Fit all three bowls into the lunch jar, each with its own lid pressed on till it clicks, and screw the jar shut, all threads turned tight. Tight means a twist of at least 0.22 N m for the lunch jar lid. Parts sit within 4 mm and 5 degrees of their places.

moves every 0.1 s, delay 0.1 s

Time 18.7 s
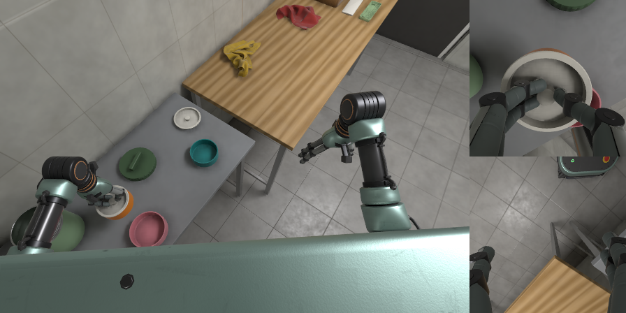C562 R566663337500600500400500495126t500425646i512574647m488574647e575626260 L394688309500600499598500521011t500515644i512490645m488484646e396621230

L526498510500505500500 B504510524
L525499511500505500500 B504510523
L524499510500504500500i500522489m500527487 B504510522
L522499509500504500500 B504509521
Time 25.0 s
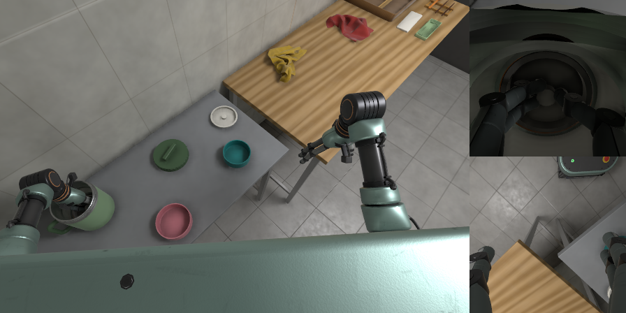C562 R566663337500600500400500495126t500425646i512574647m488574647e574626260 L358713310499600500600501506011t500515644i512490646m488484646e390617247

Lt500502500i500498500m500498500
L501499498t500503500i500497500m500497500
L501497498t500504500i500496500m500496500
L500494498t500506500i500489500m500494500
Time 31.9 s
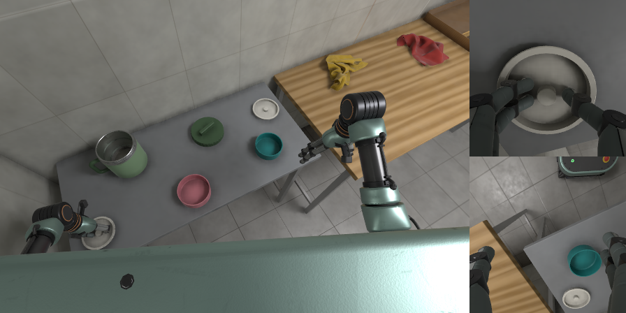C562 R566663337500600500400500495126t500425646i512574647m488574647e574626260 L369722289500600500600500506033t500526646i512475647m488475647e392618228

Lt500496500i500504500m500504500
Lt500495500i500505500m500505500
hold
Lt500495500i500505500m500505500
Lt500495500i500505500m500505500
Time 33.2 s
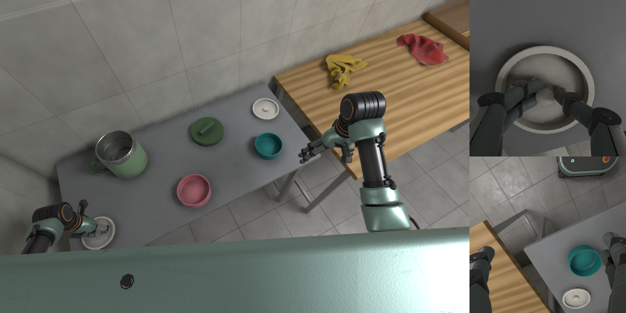C562 R566663337500600500400500495126t500425646i512574647m488574647e574626260 L369722289500600500600500506014t500515646i512487647m488481647e392618228

Lt500468481i500524488m500527488
Li500520490
Lt500470482
Li500517491m500527488
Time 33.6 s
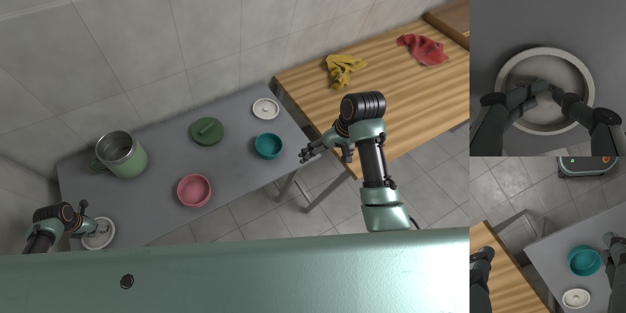C562 R566663337500600500400500495126t500425646i512574647m488574647e574626260 L369722289500600500600500506009t500513645i512492645m488482646e392618228

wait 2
L500495499
L500488499
L500479499t500473485i500515493m500526489
L501470499t500478489i500511496m500522492
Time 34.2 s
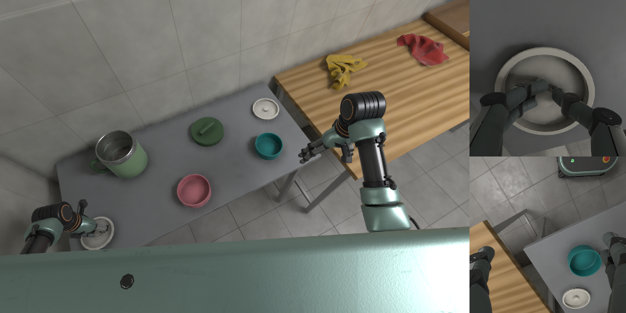C562 R566663337500600500400500495126t500425646i512574647m488574647e575626260 L369720289500600500600500506009t500513644i512492645m488481646e391617226

L503459500t500479490i500510496m500521492
L505450502
L509446504t500478488i500512494m500523490
L513445506t500475486i500515493m500525489
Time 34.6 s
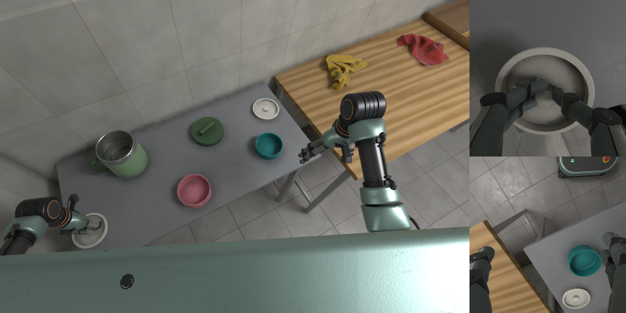C562 R566663337500600500400500495126t500425646i512574647m488574647e575626260 L370704289500600500600500506010t500513645i512491645m488481647e383609220

L517444508t500472483i500517491m500528487
L519447509t500471483i500518491m500529487
L518457508
L516466507m500529486
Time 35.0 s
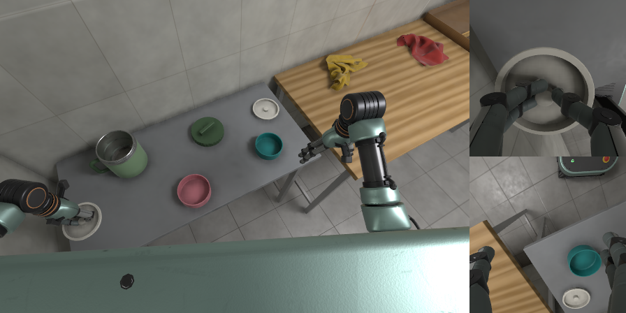C562 R566663337500600500400500495126t500425646i512574647m488574647e575626260 L376682293499600500600500506009t500513644i512492645m488481646e370594219

L510480504
L504492501i500514493m500531485
Lt500473485i500511495m500529487
Lt500479489i500506498m500525490
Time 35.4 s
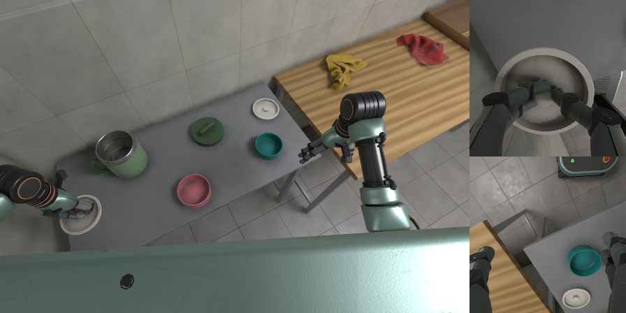C562 R566663337500600500400500495126t500425646i512574647m488574647e575626260 L380673295500600500600500506007t500512644i512495644m488481647e365588221

Lt500480490i500505498m500524490
hold
Li500506497 B502498497
B507490489
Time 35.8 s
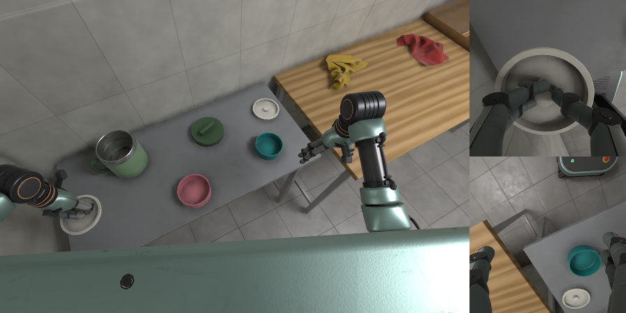C562 R566663337500600500400500495126t500425646i512574647m488574647e575626260 L380673295500600500600500506008t500512644i512494644m488480647e366588221

B514479477
B521467466
B527457455
B532450447
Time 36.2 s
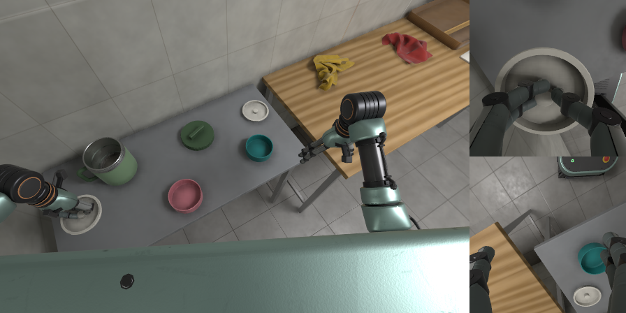C562 R568663338501600501400501495126t500425646i512574647m488574647e578626262 L382674296501600500600499506008t500512644i512494644m488480647e368589223

B534446443
B535445442
B534445442
B532448444
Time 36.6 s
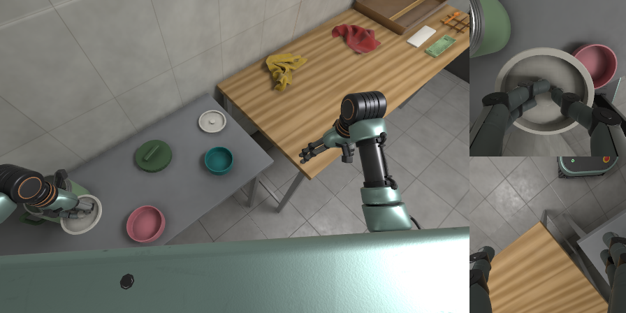C563 R566664336500600500400500495126t500425646i512574647m488574647e574626259 L380673294500600500600500506008t500512644i512494644m488480647e365588220

B528455451
Li500505498m500525489 B523463460
B517473471
B510484483
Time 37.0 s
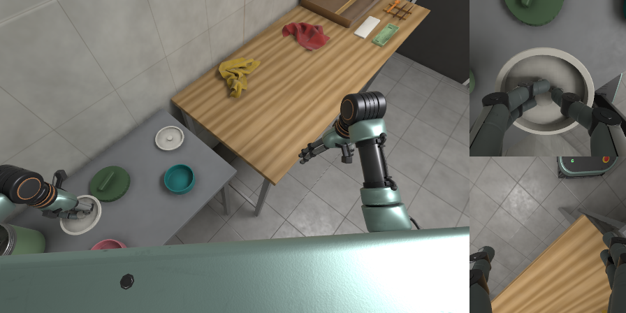C563 R566664336500600500400500495126t500425646i512574647m488574647e573626259 L380673294500600500600500506008t500512644i512494644m488480647e364588220

hold
hold
hold
hold
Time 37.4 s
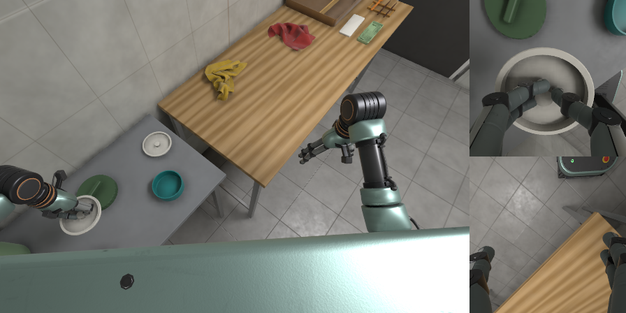C562 R566663336500600500400500494126t500425646i512574647m488574647e574626259 L380673294500600500600500506008t500512644i512494644m488480647e364588221

hold
hold
hold
hold
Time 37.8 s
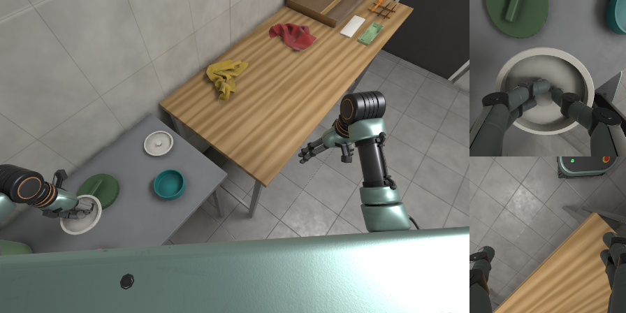C562 R566663337500600500400500495126t500425646i512574647m488574647e575626260 L380673295500600500600500506008t500512644i512494644m488480647e366589221

hold
hold
L508503505i500504499m500526488
L517506513
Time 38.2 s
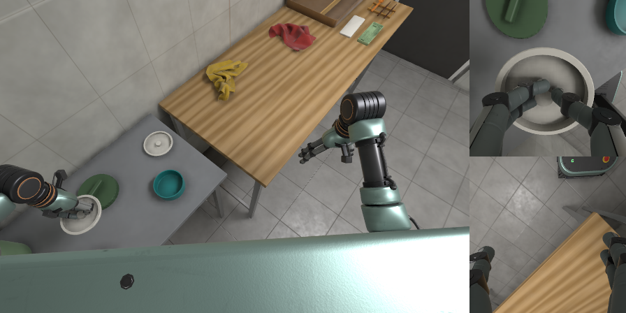C562 R566663337500600500400500495126t500425646i512574647m488574647e575626260 L380673295500600500600500506008t500512644i512494644m488480647e366588221

L527510520
L532513524
L536515528t500478489i500506498m500527487
L537515529t500479489i500505498
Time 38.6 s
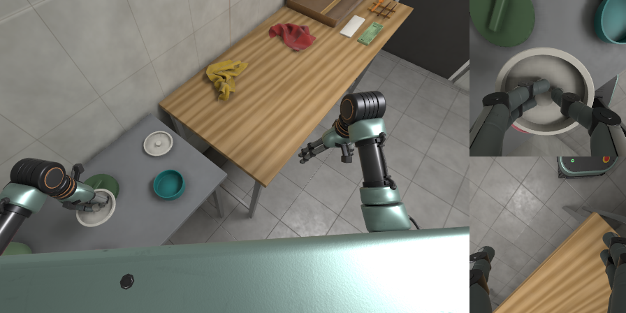C562 R566663337500600500400500495126t500425646i512574647m488574647e575626260 L390678302500600500600500506008t500512644i512494645m488481647e382610224

L539516530t500480490i500504498m500526488
L539516529
L538516529
L538518529
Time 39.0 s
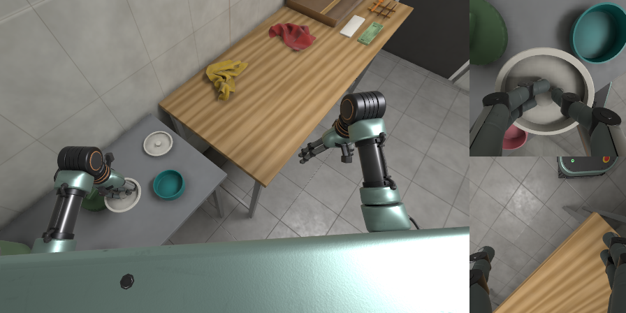C562 R566663337500600500400500495126t500425646i512574647m488574647e574626260 L405685315500600500600500506008t500513644i512494645m488481647e406626235

L537519529t500477488i500506498m500528486
L535520527t500474485i500509496m500531484
L531522525t500471483i500511495m500533482
L526522520
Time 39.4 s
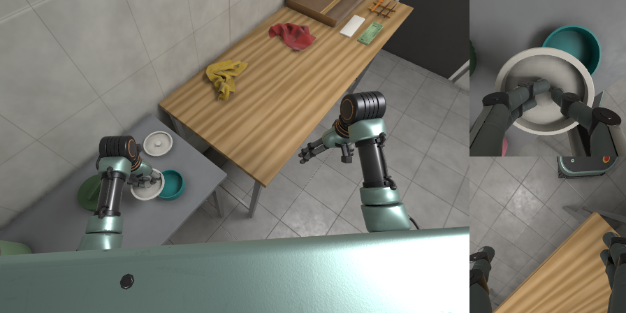C562 R566663336500600500400500495126t500425646i512574647m488574647e574626260 L420693327500600500600500506008t500512644i512494645m488481646e425629248

L518521514
L510518507
L504511502
Lt500473485i500508497m500532484
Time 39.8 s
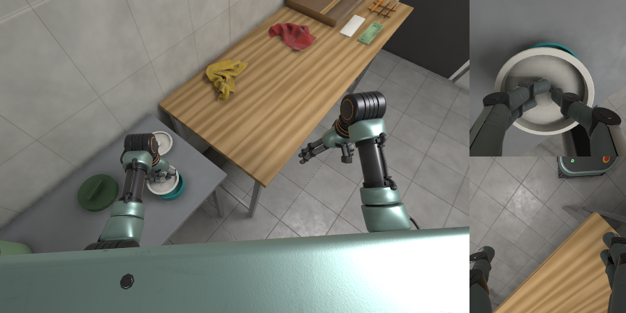C562 R566663336500600500400500495126t500425646i512574647m488574647e574626260 L428702334500600499600500506007t500512644i512495645m488481646e433628256

Lt500479489i500503499m500527487
Lt500480490i500502499
L500500499
L501505501i500503499
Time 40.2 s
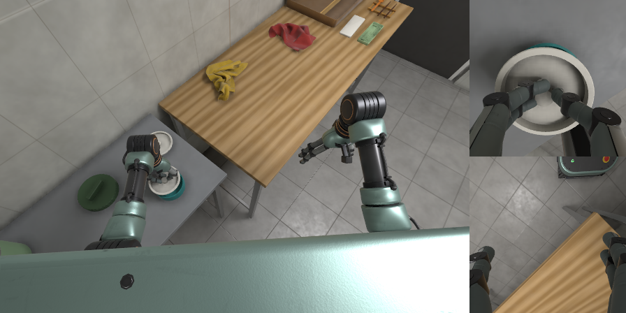C562 R566663336500600500400500495126t500425646i512574647m488574647e574626260 L429703334500600500600500506008t500513644i512494645m488481646e433628256

L502511502
L501515501
L500515499
L500512499
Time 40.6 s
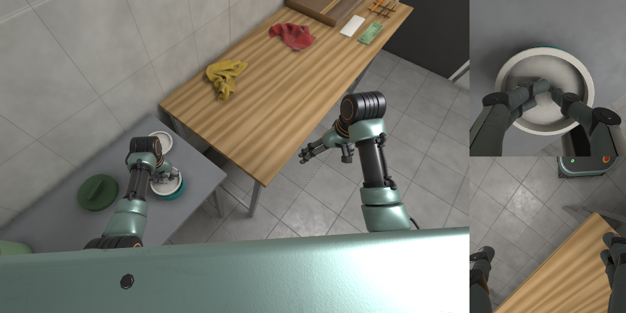C562 R566663336500600500400500495126t500425646i512574647m488574647e574626260 L429708335500600500600500506008t500513644i512494645m488481646e434628258

L500510500
L500510499
L499511499
L499511499
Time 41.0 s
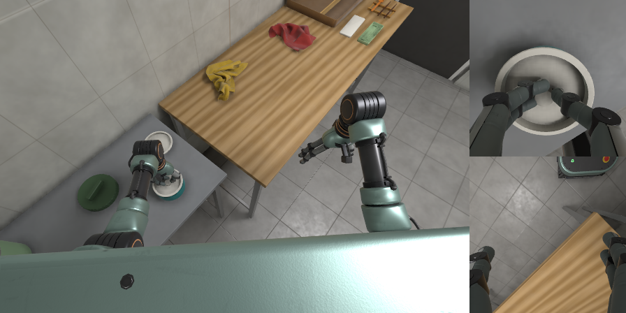C562 R566663336500600500400500495126t500425646i512574647m488574647e574626260 L430713335500600500600500506008t500513644i512494645m488481646e434627260

L500510499
L500513498t500476488i500505499m500529486
L499515498t500473485i500516491m500525491
Lt500471482i500518489m500528489
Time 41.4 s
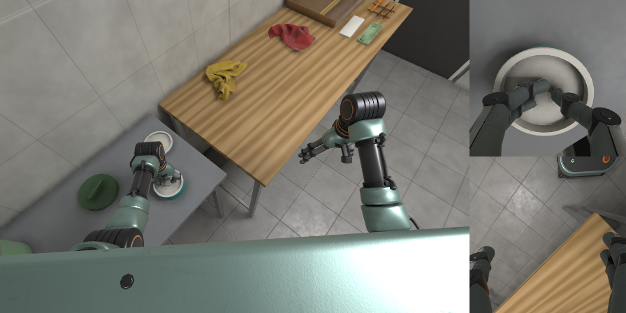C562 R566663337500600500400500495126t500425646i512574647m488574647e574626261 L429715337500600501600500506008t500512644i512494645m488480646e433627263

hold
Li500516491
L498514498t500472483
Lt500479489i500505498m500523494
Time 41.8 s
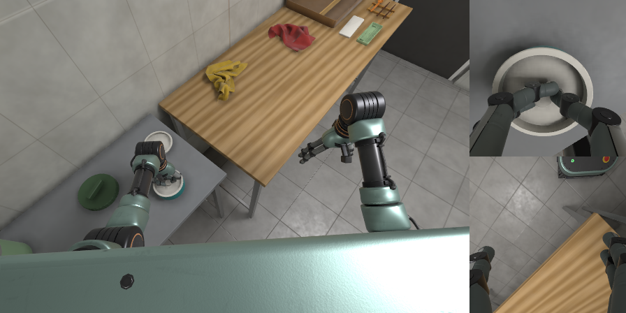C562 R566664337500600500400500495126t500425646i512574647m488574647e573626262 L429715337499600500600501506002t500511643i512505639m488479645e433627264

L497510498t500493497i500501499m500508499
L497506498t500501500i500499500m500500501
L498503498t500502500i500497500m500498500
L498501498t500503500i500496500m500496500
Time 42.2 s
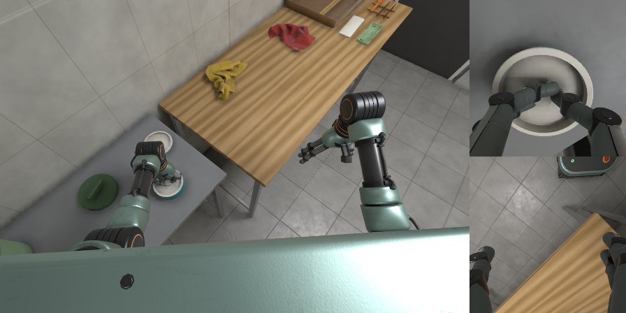C562 R566663337500600500400500495126t500425646i512574647m488574647e573626261 L429715336499600500600501506003t500512643i512505639m488479645e433627263

L498499498t500504500i500494501m500495501
L498498498t500511502i500476506m500490502
L499498498t500513502i500469508m500489502
L499497498t500509502i500466507m500489501
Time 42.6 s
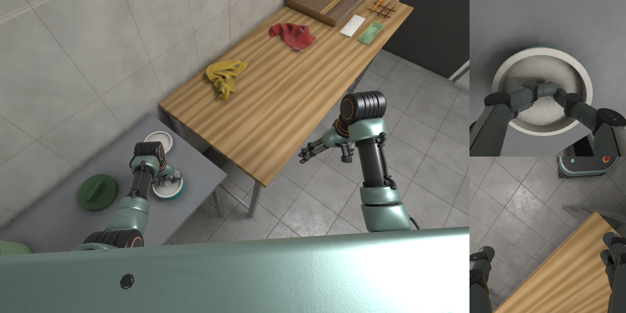C562 R566663336500600500400500495126t500425646i512574647m488574647e574626260 L429714335500600500600500506013t500517643i512499639m488474645e433627261

L499490498i500472504m500492501
L498483499i500494501m500499500
L498480499i500505500m500505500
L498482498i500510500m500509500
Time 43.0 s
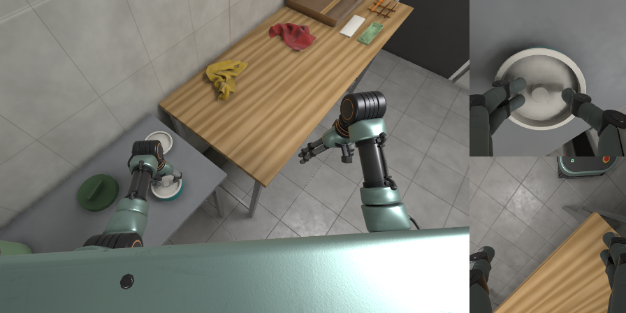C562 R566663336500600500400500495126t500425646i512574647m488574647e574626260 L429711335500600500600500506044t500526645i512465647m488464647e433628259

L499488499m500510500
hold
hold
hold
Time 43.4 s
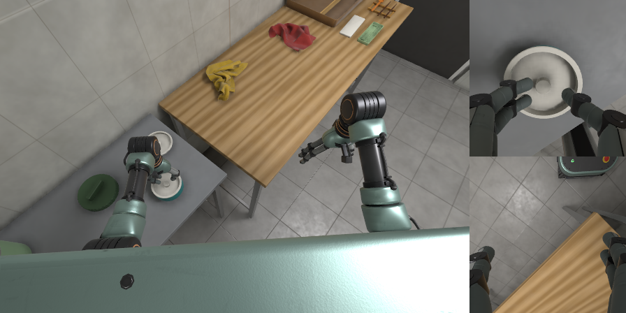C562 R566663336500600500400500495126t500425646i512574647m488574647e574626260 L428706335500600500600500506034t500526645i512475647m488474647e433628257

hold
hold
L498508497
L496517496
L496520497
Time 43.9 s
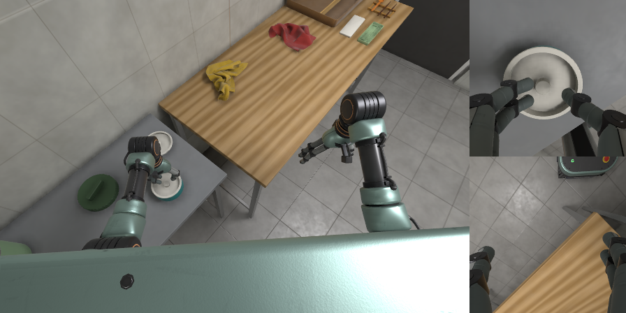C562 R566663336500600500400500495126t500425646i512574647m488574647e574626260 L428707335500600500600500506033t500526645i512475647m488476647e433628258

L498518499
L499510499
hold
L500501498
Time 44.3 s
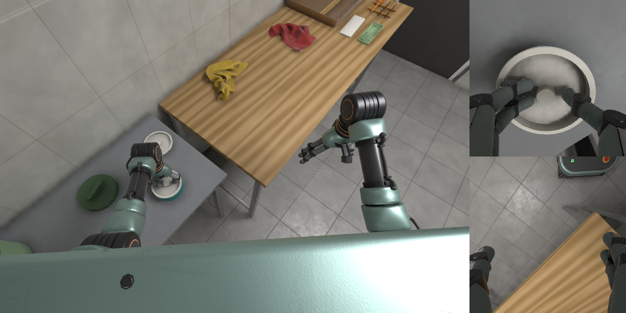C562 R566663336500600500400500495126t500425646i512574647m488574647e574626260 L427714334500600500600500506033t500526645i512475647m488476647e432627260

hold
Lt500496500i500504500m500504500
Lt500492500i500507500m500507500
Lt500487496i500510497m500510497
Lt500475489i500519493m500519493
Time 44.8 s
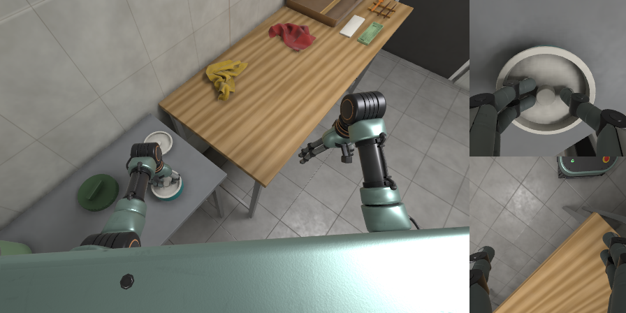C562 R566663336500600500400500495126t500425646i512574647m488574647e574626260 L427714334500600500600500506026t500522646i512479647m488479647e432627260

Lt500469483i500525489m500526489
Lt500474486i500520492
Lt500474487i500514495m500525490
Lt500479490i500508497m500522492
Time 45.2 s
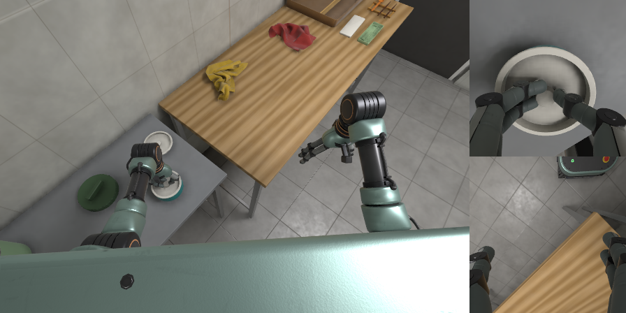C562 R566663336500600500400500495126t500425646i512574647m488574647e574626260 L427715334500600500600500506010t500514643i512491643m488482645e432627260

Lt500483493i500505499m500518494
Lt500484493
Lt500485493i500504498m500518494
Lt500492497i500503499m500509497
Lt500500499i500501500m500501500
Lt500501500i500499500m500499500
Lt500502500i500497500m500497500
Lt500503500i500496500m500496500
hold
Li500497500
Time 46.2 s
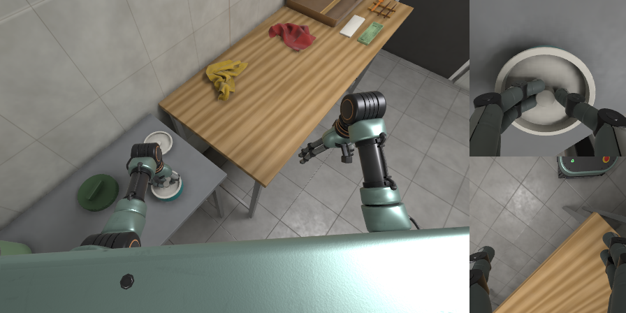C562 R566663336500600500400500495126t500425646i512574647m488574647e574626260 L427715334500600500600500506017t500518644i512488644m488480645e432627260

Li500498500
L499499499i500499500m500497501
L499498499
hold
L500497498
L500498497t500502500i500496501m500501500
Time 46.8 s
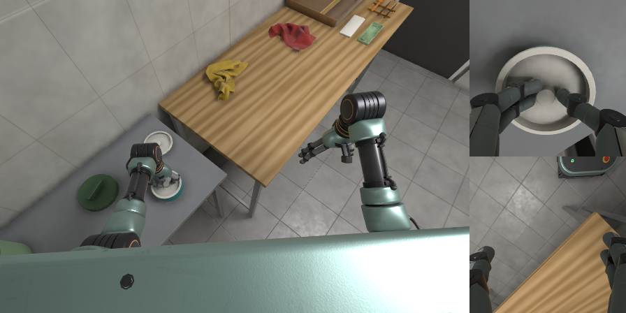C562 R566663336500600500400500495126t500425646i512574647m488574647e574626260 L427714334500600500600500506021t500519644i512486644m488477646e432627259

Lt500503501i500494502
L499500498
L499501499t500502501
L500502499t500502501i500497501
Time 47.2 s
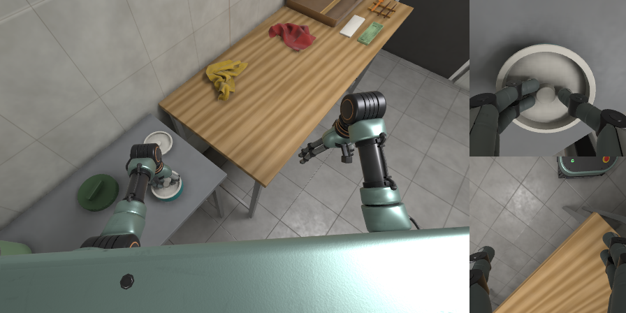C562 R566663336500600500400500495126t500425646i512574647m488574647e574626260 L427714333500600500600500506025t500521644i512481645m488477646e432628259

Lm500500501
Lt500502501
L500501499
Lt500502501m500499501
Lt500497501i500504501m500504501
Lm500504500
Lt500496500m500505500
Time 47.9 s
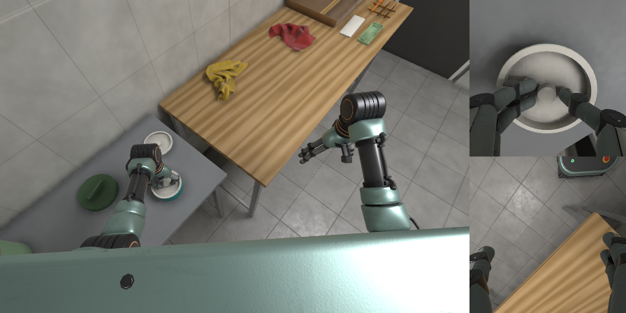C562 R566663337500600500400500495126t500425646i512574647m488574647e574626260 L427714333500600500600500506026t500522645i512479646m488478647e432628259

Lt500494500i500506500m500506500
Lt500494500i500506500m500505500
Lt500494500m500501500
Lt500499499i500506499
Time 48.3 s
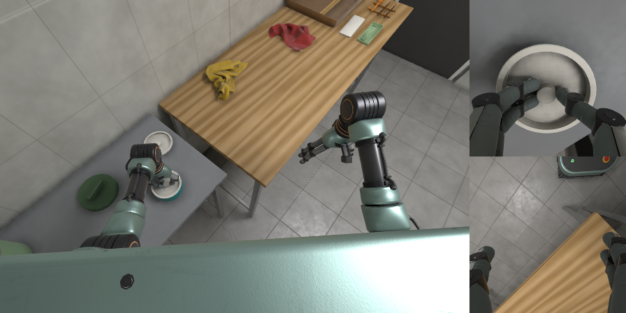C562 R566663337500600500400500495126t500425646i512574647m488574647e574626260 L427714334500600500600500506018t500518646i512484647m488482647e432628259

Lt500493497i500505498m500506498
Lt500481491i500515494m500516494
Lt500470484i500523489m500524489
Lt500467481i500524488m500527488
Lt500469482m500526488
hold
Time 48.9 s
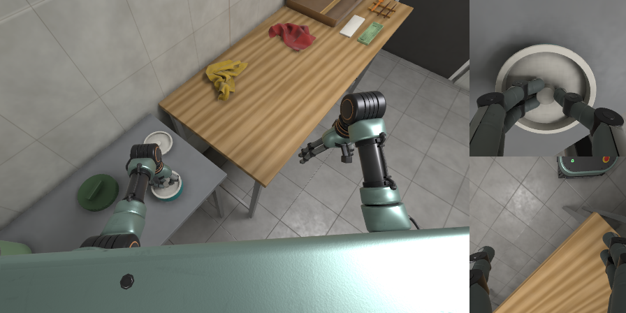C562 R566663336500600500400500495126t500425646i512574647m488574647e574626260 L427714333500600500600500506012t500515645i512488646m488484646e432628259

hold
L499495498
L498489498
L494482496
L488478493
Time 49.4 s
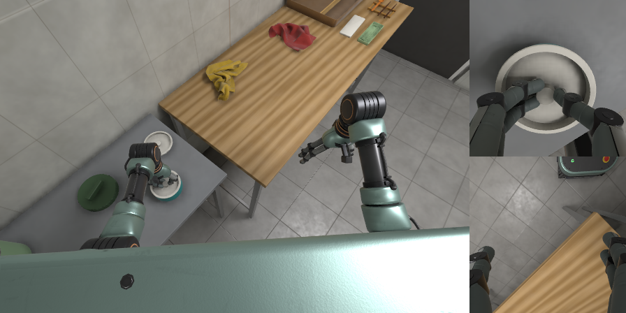C562 R566663336500600500400500495126t500425646i512574647m488574647e574626260 L427712333500600500600500506012t500515645i512488646m488484646e432628257

L476477486
L465476481
L457480476
L454482474
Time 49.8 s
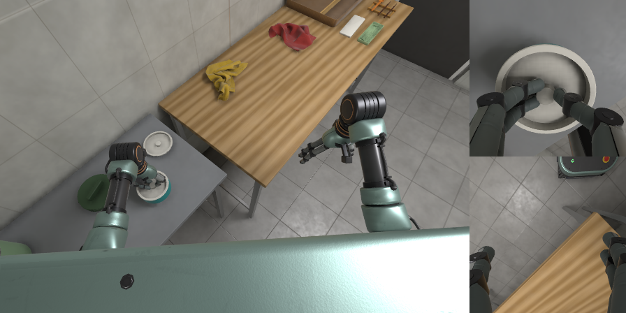C562 R566663336500600500400500495126t500425646i512574647m488574647e574626260 L416703327500600500600500506012t500515645i512488646m488484646e425629250

L454486474
L454487474
L453488473
L454488473
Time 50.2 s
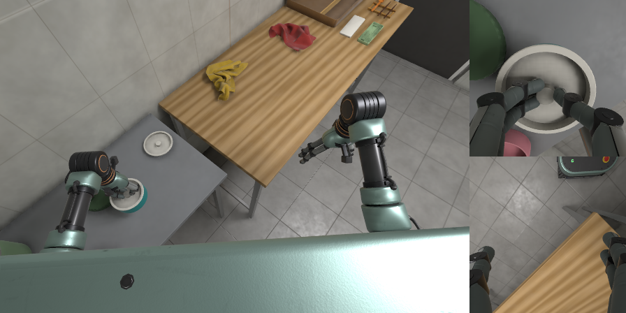C562 R566663336500600500400500495126t500425646i512574647m488574647e575626260 L397697316500600500600500506012t500515645i512488646m488484646e407626239

L454488473
L454488474
L455488474
L455488475
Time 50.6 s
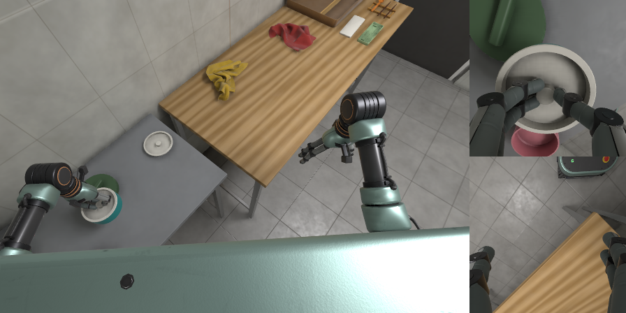C562 R566663337500600500400500495126t500425646i512574647m488574647e575626260 L377692306500600500600500506012t500515645i512488646m488484646e388615230

L462489478
L470491482
L483494489
hold
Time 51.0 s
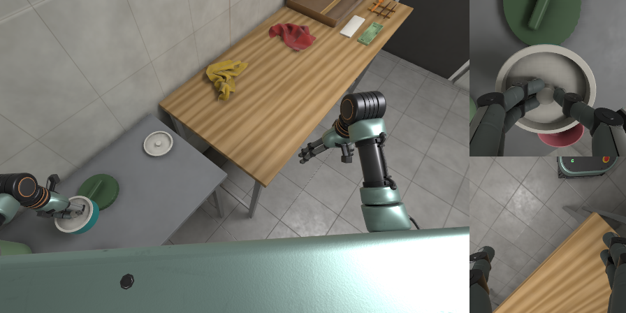C562 R566663337500600500400500495126t500425646i512574647m488574647e575626260 L363689298500600500600500506012t500515645i512488646m488484646e374601225

hold
hold
L501499499
hold
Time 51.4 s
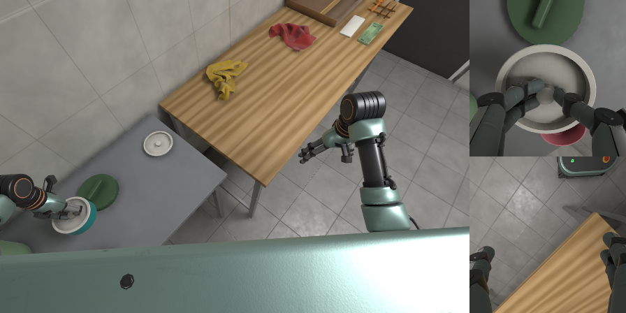C562 R566663337500600500400500495126t500425646i512574647m488574647e575626260 L362689297500600500600500506012t500515645i512488646m488484646e372600224

L501500498
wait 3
L502498500
L504498501 B500501502
L507498503500501500500 B501502505
